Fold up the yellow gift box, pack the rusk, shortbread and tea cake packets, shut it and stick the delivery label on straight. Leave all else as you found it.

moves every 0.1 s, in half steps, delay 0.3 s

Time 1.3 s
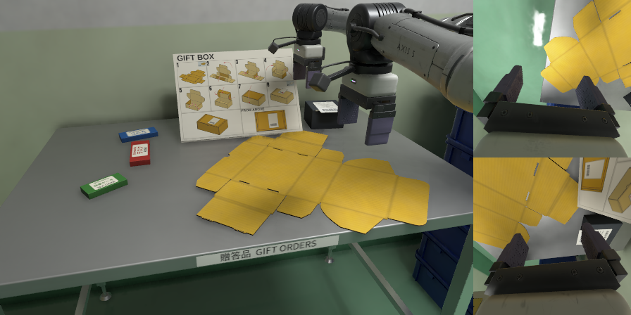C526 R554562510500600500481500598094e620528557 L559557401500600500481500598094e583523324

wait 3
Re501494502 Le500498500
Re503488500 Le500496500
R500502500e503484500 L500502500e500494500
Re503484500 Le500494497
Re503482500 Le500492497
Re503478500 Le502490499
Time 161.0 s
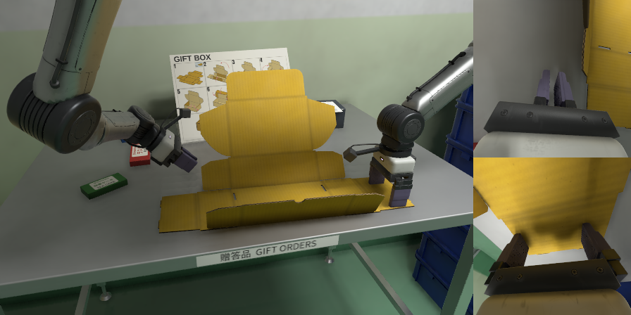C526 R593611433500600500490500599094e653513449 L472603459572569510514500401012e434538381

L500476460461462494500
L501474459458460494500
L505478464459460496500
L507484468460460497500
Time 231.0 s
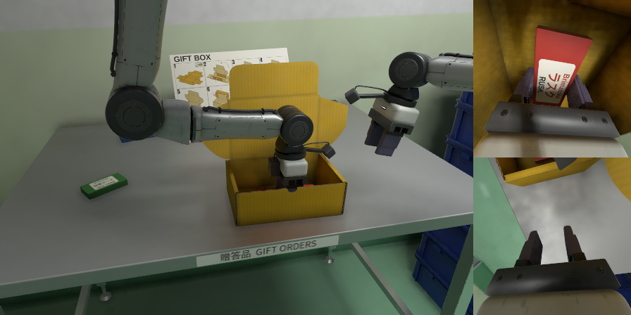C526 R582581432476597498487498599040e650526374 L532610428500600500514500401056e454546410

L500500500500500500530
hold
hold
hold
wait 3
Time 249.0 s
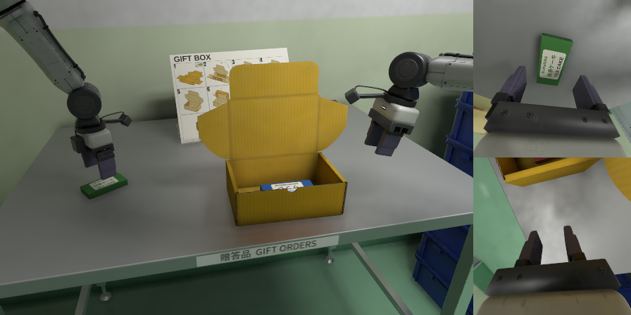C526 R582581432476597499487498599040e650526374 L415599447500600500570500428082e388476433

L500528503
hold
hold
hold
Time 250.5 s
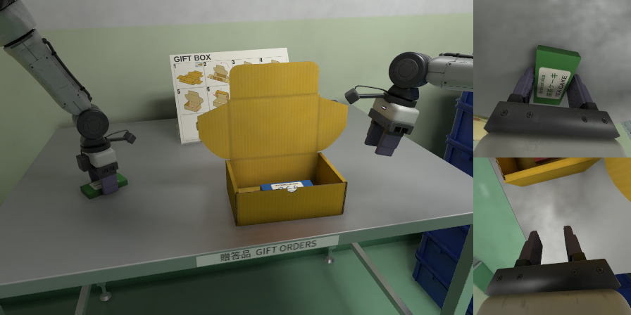C526 R582581432476597499487498599040e650526374 L415612447500600500569500427058e391490427

L500494500
L499470498
L499444498
L497430500
L498434501
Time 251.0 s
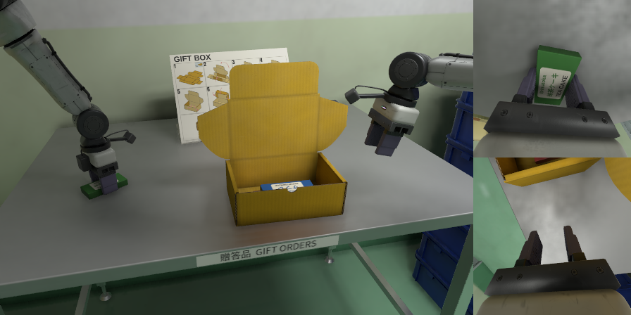C526 R582581432476597498487498599040e650526374 L415611447500600500569500427050e391489428

L501458502500500500500
hold
hold
hold
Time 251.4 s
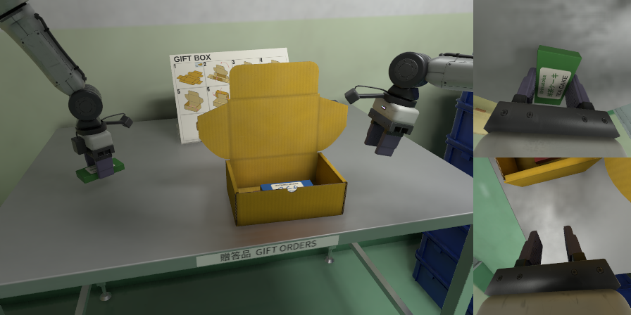C526 R582581432476597499487498599040e650526374 L415600447500600500569500427050e388476433

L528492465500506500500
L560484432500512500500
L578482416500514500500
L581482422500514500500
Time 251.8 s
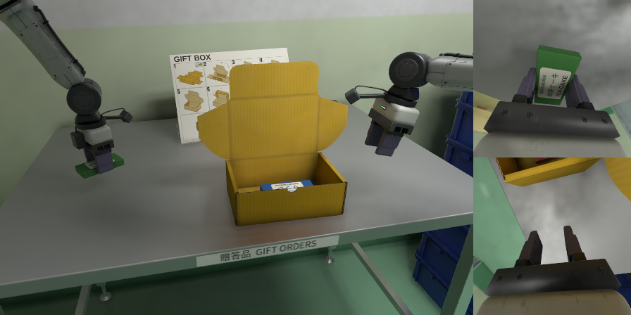C526 R582581432476597498487498599040e650526374 L415596447500600500569500427050e388474435

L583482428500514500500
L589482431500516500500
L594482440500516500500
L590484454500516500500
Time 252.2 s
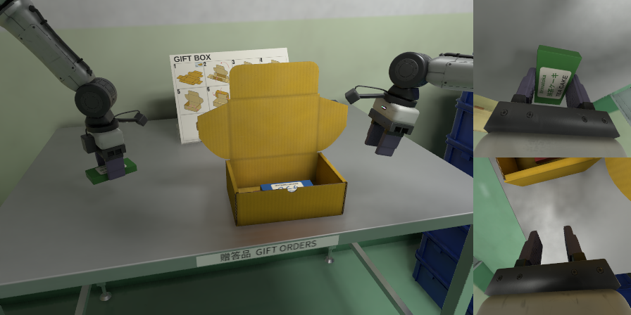C526 R582581432476597498487498599040e650526374 L427593434500600500562500422052e387477428

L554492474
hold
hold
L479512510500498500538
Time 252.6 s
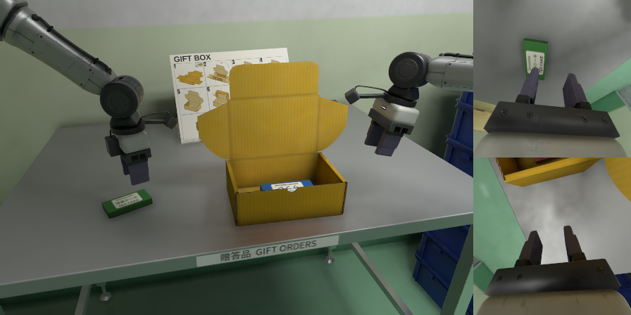C526 R582581432476597498487498599040e650526374 L448589420500600500552500415044e389487416

L465524517500496500500
L453530525500494500500
L453530525500494500500
L453532522500494500500
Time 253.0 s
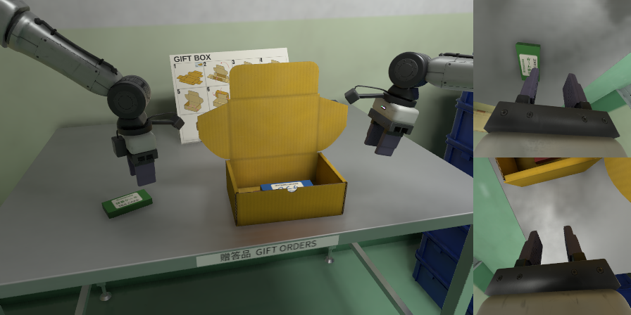C526 R582581432476597499487498599040e650526374 L450589419500600500551500414044e390488415

L457528521500494500500
L471518515
hold
hold
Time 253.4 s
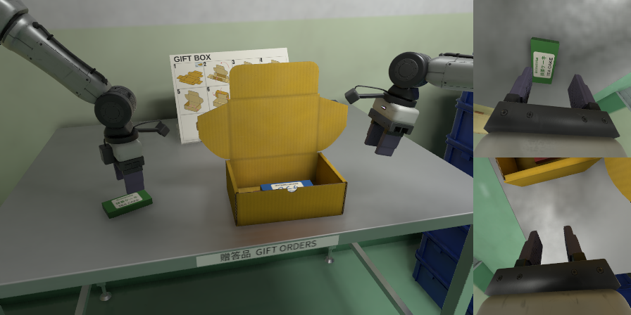C526 R582581432476597499487498599040e650526374 L439596424500600500555500416068e389486418

hold
L503528500
L503558500500498500500
L504564499
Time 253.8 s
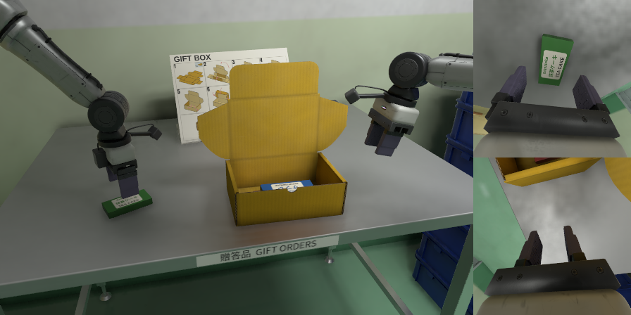C526 R582581432476597498487498599040e650526374 L436599426500600500556500417082e389486419

L500548500
L498526501
hold
hold
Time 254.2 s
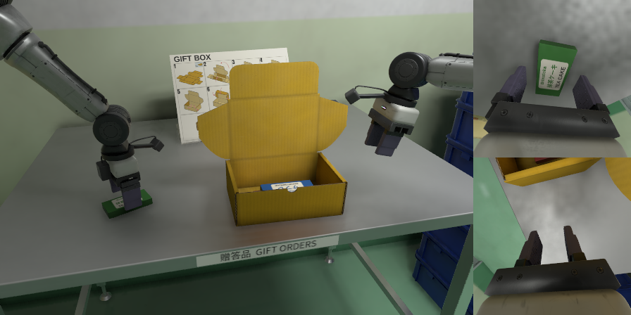C526 R582581432476597498487498599040e650526374 L436608426500600500557500418082e392494415

hold
L500500500500500500462
hold
hold
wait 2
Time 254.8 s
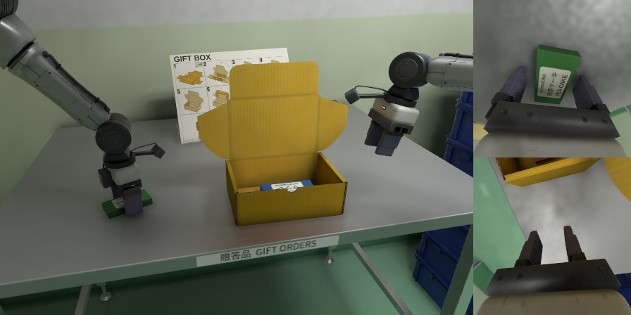C526 R582581432476597499487498599040e650526374 L436611426500600500557500418082e393496414

hold
hold
hold
L500496500
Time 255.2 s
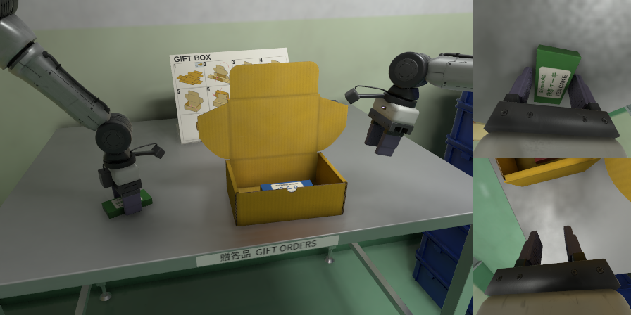C526 R582581432476597499487498599040e650526374 L436611426500600500557500418065e393496414

L500472500
L498444501
L496428501
L499432498
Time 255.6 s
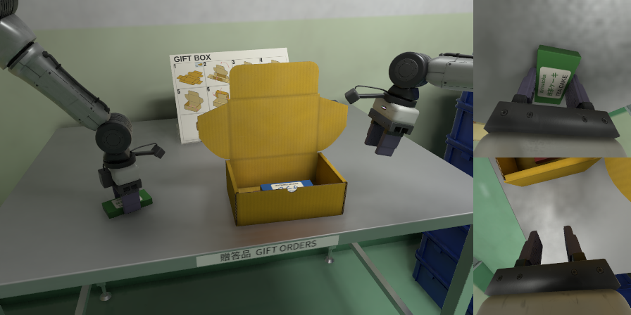C526 R582581432476597498487498599040e650526374 L436611426500600500557500418050e393496414

L502458499
hold
hold
hold
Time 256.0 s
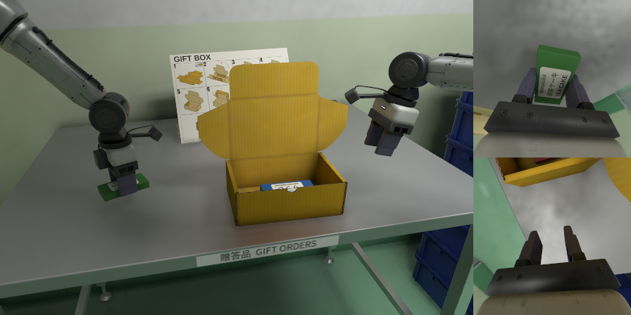C526 R582581432476597499487498599040e650526374 L436598426499600500557500418050e389485419

L534484481500506500500
L571468462500512500500
L594464456500514500500
L598468463500514500500
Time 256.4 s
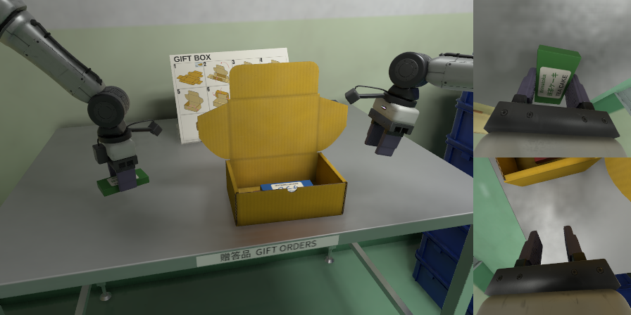C526 R582581432476597498487498599040e650526374 L436596426500600500557500418050e388484420

L600472474499516498500
L603476487499516498500
L605482502500516500500
L606486509500516500500
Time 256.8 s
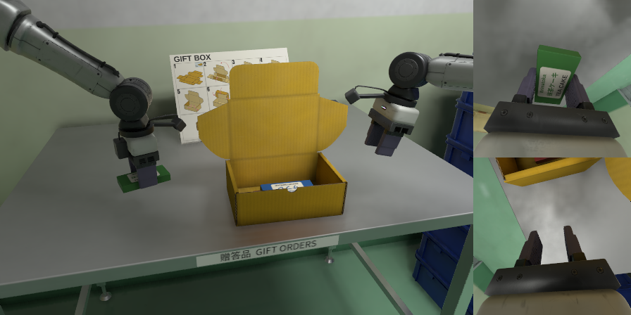C526 R582581432476597498487498599040e650526374 L453589418499600500549501413050e391491413

L607488513500516500500
L605490515502514499500
L607492516502514499500
L605496515500514500500
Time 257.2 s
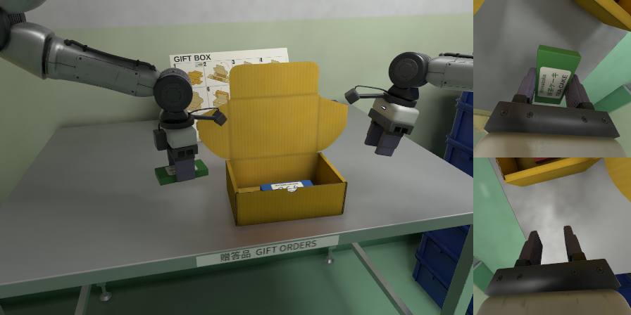C526 R582581432476597498487498599040e650526374 L475585417500600500538500408050e400508406

L607500516500512500500
L605502517500510500500
L605506520499510498500
L603510521499510498500
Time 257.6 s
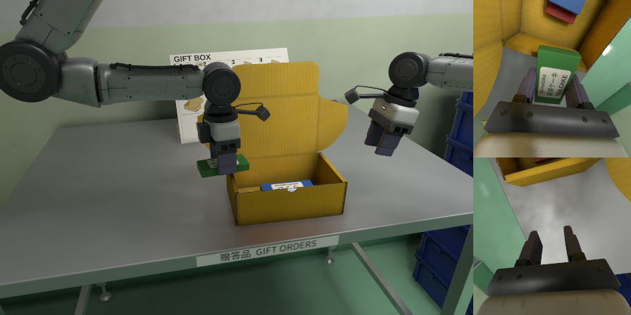C526 R582581432476597498487498599040e650526374 L494584420500600501529501404050e418527404

L600518524500512500500
L592528523500514500500
L557552520
L519570513
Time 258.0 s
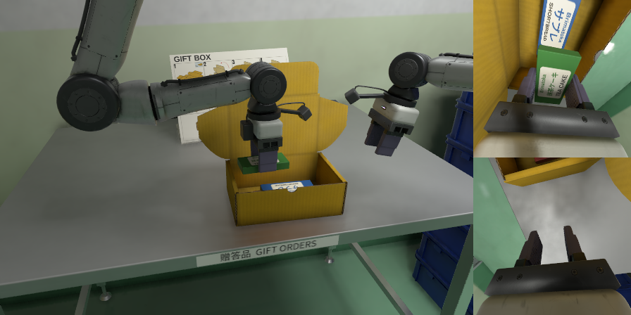C526 R582581432476597499487498599040e650526374 L516585423500600500522500402050e439541406

L495568504
L496550501
L497526500
hold
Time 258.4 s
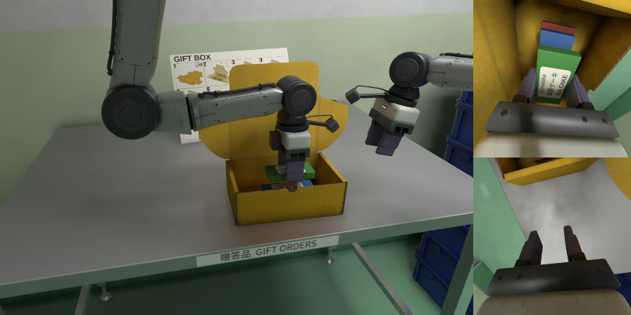C526 R583581432476597499487498599040e650526374 L532593428500600500515500401050e452545410

hold
L500500500
L500502500500502500517
hold
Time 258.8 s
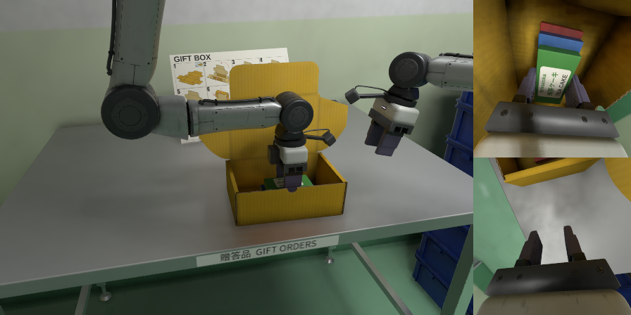C526 R582581432476597499487498599040e650526374 L532602428500600500515500401050e452545410

L500500500500500500500
hold
hold
hold
hold
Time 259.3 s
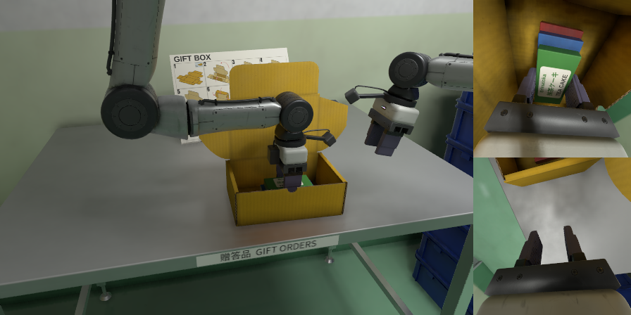C526 R582581432476597499487498599040e650526374 L532602428500600500514500401050e452545410

hold
R500496500 L500498500
R500486500e500486500 L500488500e500486503
R500472500e500470500 L500472500e500470503
R501458502e500458500 L500458500e500458503
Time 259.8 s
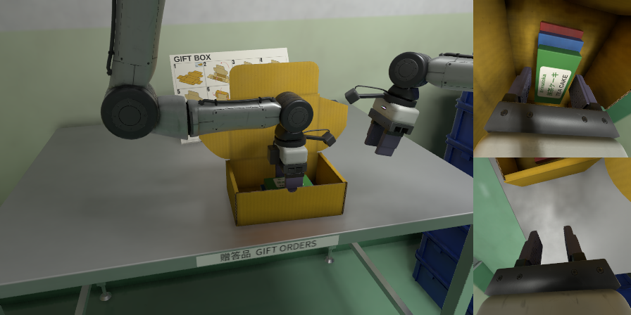C526 R582581432476597498487498599040e650526374 L532602428500600500514500401067e452545410

R500450500e501456502 L500448500e498456501
R500448500e501454502 L500448500e500456500
R500452500e501456502 L500452500e500456500
R500456500e500456500 L500456500e500458500
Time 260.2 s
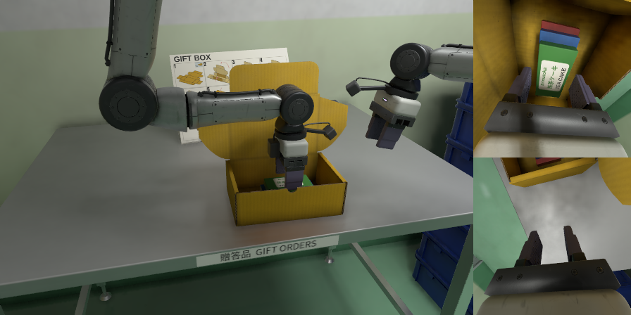C526 R582575432476597499487498599040e650520374 L532597428500600500514500401067e452540411

R500458500e500458500 L500458500e500458500
R500460500e500458500 L500460500e500458500
R500458500e500458500 L500460500e500458500
R500458500e500458500 L500458500e500458500
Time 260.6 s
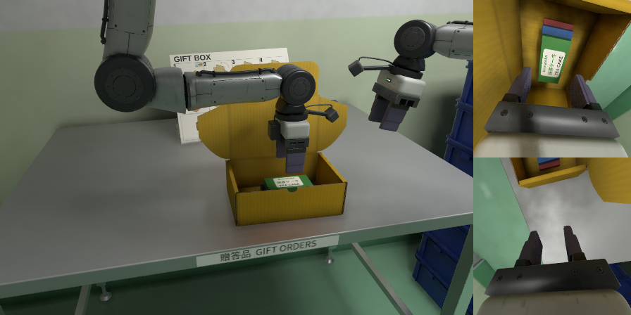C526 R582565432476597498487498599040e650511375 L532586428500600500514500401067e452531411

R500458500e500458500 L500458500e500458500
R500462500e499458498 L500460500e500458500
R500468500e496460498 L500468500e502458499
R500482500e496474498 L500482500e503470500
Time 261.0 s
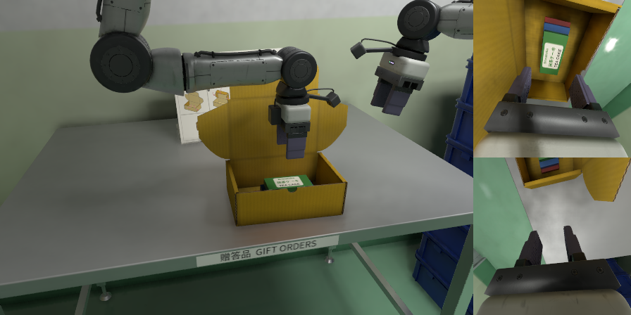C526 R582556432476597499487498599040e650502375 L532577428500600500514500401067e452522411

Re497490500
L500500500
hold
hold
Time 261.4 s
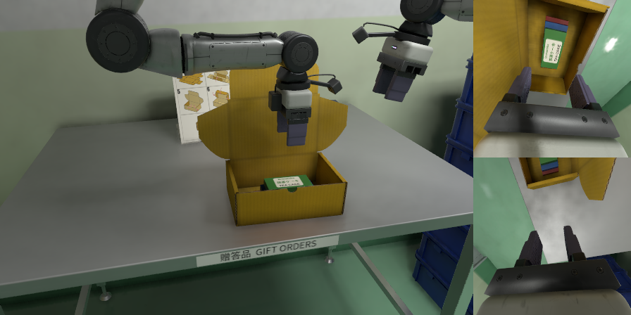C526 R582549432476597499487498599040e650494374 L532571428500600500514500401067e452514411

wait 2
R500500497 B500500502
R502500496500502500500 L503500500500502500500 B501500504
R503500495500504500500 L504500499500504500500 B501500507
R505500493500504500500 L506498500500504500500 B500499509
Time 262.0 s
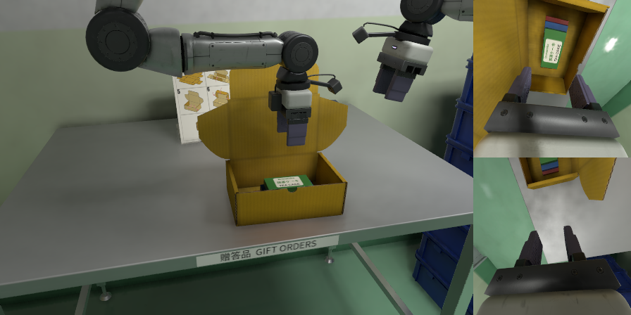C526 R582550432476597499487498599040e650494374 L532571428500600500514500401067e452514411

R504500489500504500500 L505500496500504500500 B500499511
R505500488500506500500 L506500498500506500500 B501499512
R506498492500506500500 L504500502500506500500 B501499514
R508500488500506500500 L507500499500506500500 B501498516
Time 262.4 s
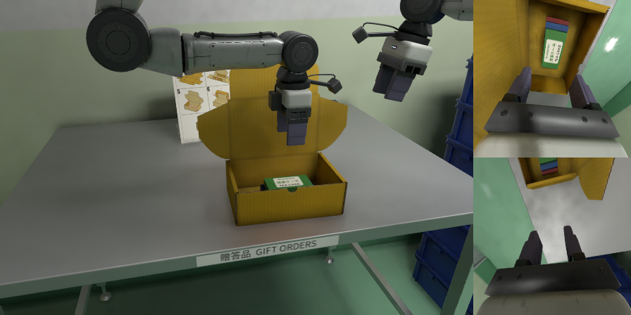C526 R582550432476597499487498599040e651494375 L532571428500600500514500401067e453514410

R509500486500506500500 L507500496500506500500 B501498518
R509500486500508500500 L507500499500508500500 B501498519
R509498486500508500500 L507500499500508500500 B501498521
R508500482500508500500 L507500499500510500500 B501498522
